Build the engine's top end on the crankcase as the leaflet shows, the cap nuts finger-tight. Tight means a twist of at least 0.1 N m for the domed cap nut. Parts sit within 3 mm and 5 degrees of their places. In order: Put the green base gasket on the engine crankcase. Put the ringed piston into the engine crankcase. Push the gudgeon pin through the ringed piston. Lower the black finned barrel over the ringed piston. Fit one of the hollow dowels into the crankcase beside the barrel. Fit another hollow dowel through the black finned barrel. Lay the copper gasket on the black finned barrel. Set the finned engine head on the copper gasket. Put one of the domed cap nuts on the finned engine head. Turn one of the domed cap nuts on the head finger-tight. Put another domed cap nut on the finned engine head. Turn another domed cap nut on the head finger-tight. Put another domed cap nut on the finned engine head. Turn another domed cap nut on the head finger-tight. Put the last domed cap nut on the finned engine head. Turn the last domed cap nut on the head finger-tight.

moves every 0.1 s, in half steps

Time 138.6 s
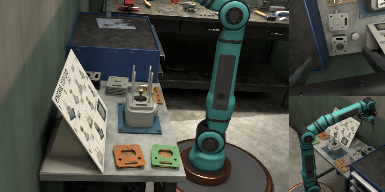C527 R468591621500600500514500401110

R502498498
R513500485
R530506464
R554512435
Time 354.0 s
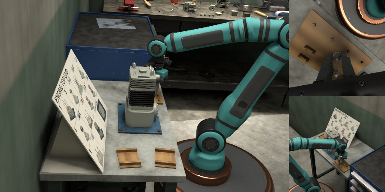C527 R525678608500600500584500445018

hold
hold
hold
R502494500
R502472500500498500500
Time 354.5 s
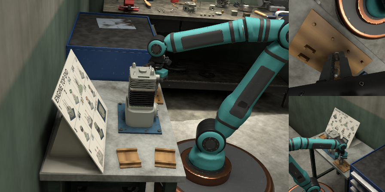C527 R525677608500600500584500445012

R500442498500494500500
R500406492500472500500
R497382480500446500500
R496374466500420500500
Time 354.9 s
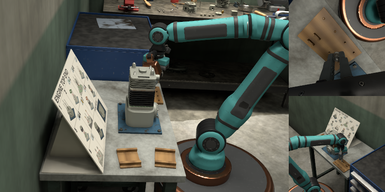C527 R525660606499600500594501465012

R493380454500404500500
R491390444500394500500
R488398437500388500500
R486408429498386498500
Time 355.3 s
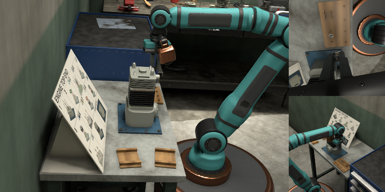C527 R523640596499600500595501530012

R485414421498386498500
R485420413498388498500
R482424407500390500500
R482432399500398500500
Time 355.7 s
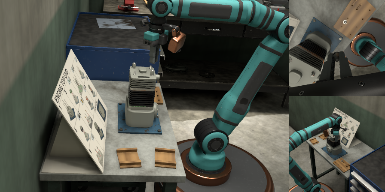C527 R520626580500600500554500584012

R482444395498410500500
R485472409498434498500
R488498433498458498500
R494510464498480500500
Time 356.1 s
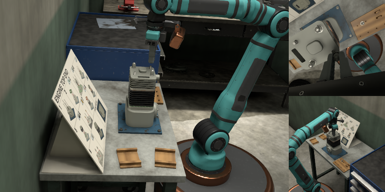C527 R517621565501600500518500598012

R499508486498492500500
hold
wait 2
R502500500
R502502500
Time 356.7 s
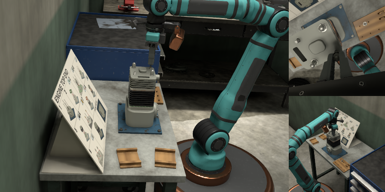C527 R517622565501600499516501599012

R502504500
R502506500
R502508500
R502510500
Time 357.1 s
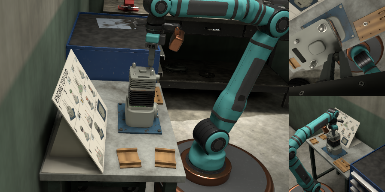C527 R517624564501600499516501599012

R502508500
R502506500
R502504500
hold
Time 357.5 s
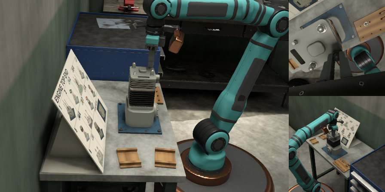C527 R517625564501600499516501599012

R502502500
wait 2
R502500500500546500500
R500500500502592500500
R500500500500626500500
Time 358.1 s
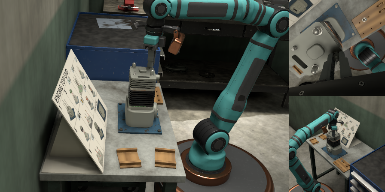C527 R517625564501600500540500592012

R502500500500630500500
R502500500500632500500
R502500500500632500500
R502500500500632500500
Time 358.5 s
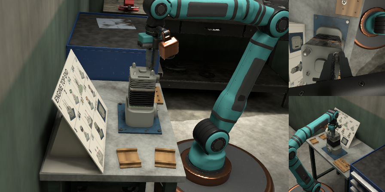C527 R517625564500600499594500533012

R502500500500632500500
R502500500500632502500
R502500500500632502500
R502500500500632502500
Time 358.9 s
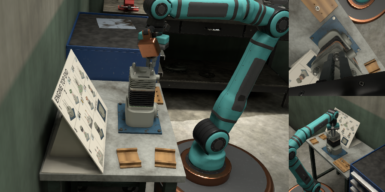C527 R517625564500600500588500452012

R502500500500632500500
R502500500500632500500
R502500500500632500500
R502500500500632500500
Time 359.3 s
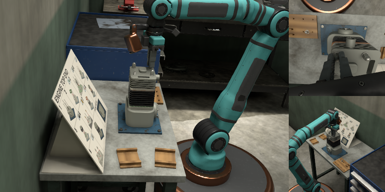C527 R517625564499600500524500403012

R502500500500632500500
R502500500500630500500
R502500498500630500500
R502500498502632500500
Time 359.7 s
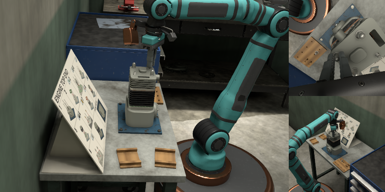C527 R517625565500600500445500417012

R502500498502632500500
R502500498500632500500
R502500498500632500500
R502500498500632500500
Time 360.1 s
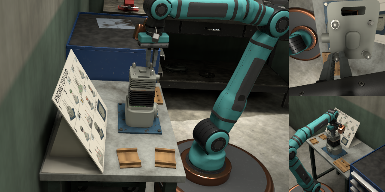C527 R517626565500600501401500485012

R502500500500632500500
R500500500500628500500
R500500500500594500500
R500500500500550500500
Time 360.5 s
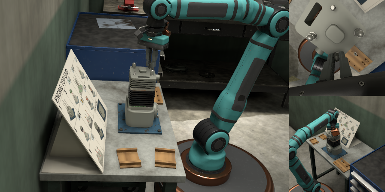C527 R517626565501600501419500558012

hold
hold
hold
R500500498500486502510
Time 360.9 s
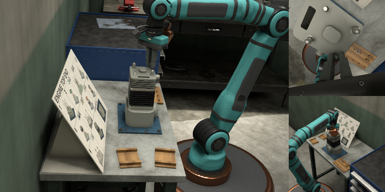C527 R517626565501600501423500564012

R500500500500470502507
R500500500498434502500
R500500500498402500500
R500500500500378502500
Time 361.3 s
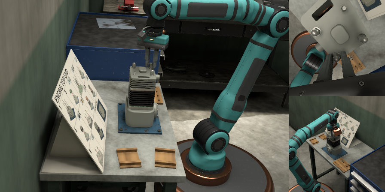C527 R517626565500600500403500525019

R502498500500372502500
R504496500500372502500
R502498500500374500500
R502498500500374500500
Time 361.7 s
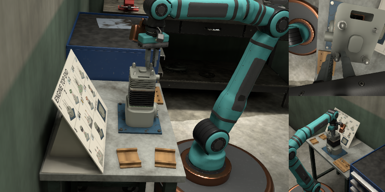C527 R517626565500600500415500447019

R502498500500374500500
R502498500500374500500
R502498500498372500500
R502498500498368500500
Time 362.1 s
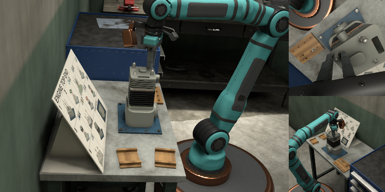C527 R517626564500600500479500402019

R502498500498368500500
R502498500500368500500
R502498502500368500500
R502498502500366500500
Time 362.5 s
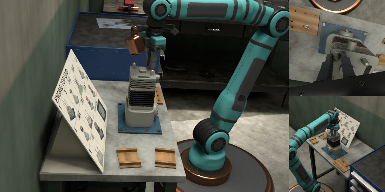C527 R517626564500600500559500419019

R502498502500366500500
R502498500500368500500
R502498500500368500500
R502498500498368500500
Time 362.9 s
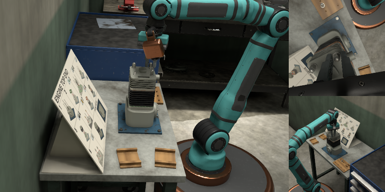C527 R517626564500600500599500489019

R502498500500368500500
R502498500500368498500
R502498500500368500500
R502498502500368498500
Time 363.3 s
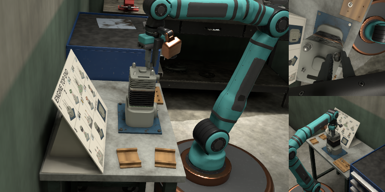C527 R517626564500600500575500567019

R502498502500378500500
R502498500500396500500
R502498500500424500500
R502498500500452500500
